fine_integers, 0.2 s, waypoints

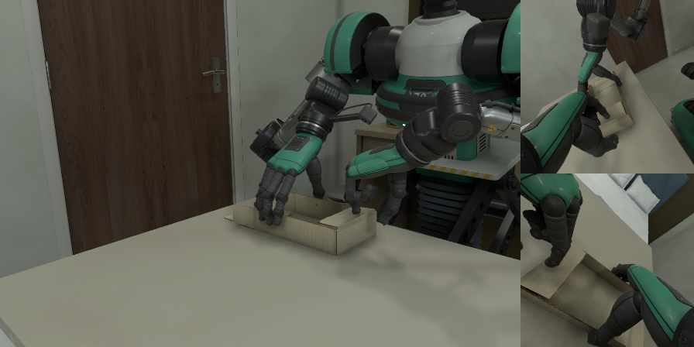R 452 -48 32, 0 0 -100, 100 7 0, 96, tips 15 -13 121, 21 111 120, 4 111 122, -12 111 119, -29 106 101. L 430 90 58, -9 -19 -98, -17 97 -17, 19, tips 15 -23 124, 15 -71 125, 7 -43 74, -10 -40 66, -22 -39 59. Base. Camera 1052 521 319, -65 -72 -25, -74 67 -3
45193,-4786,3226,21411,22947,5,9600,1502,-1252,12118,2103,11127,12018,408,11077,12215,-1225,11105,11918,-2866,10623,10108,43008,8979,5779,2440,-30129,2729,1944,1471,-2252,12403,1501,-7078,12547,662,-4314,7375,-960,-4016,6594,-2152,-3909,5918,0,0,0

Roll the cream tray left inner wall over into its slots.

45164,-4782,3085,21427,22968,-36,9446,1503,-1152,12167,2099,10732,12268,408,10747,12300,-1227,10980,11973,-2760,10446,10183,43005,8473,5493,2454,-30025,2675,1448,1471,-2602,12403,1501,-6630,12546,658,-4321,7377,-960,-4017,6605,-2155,-3911,5945,-2,-7,-1
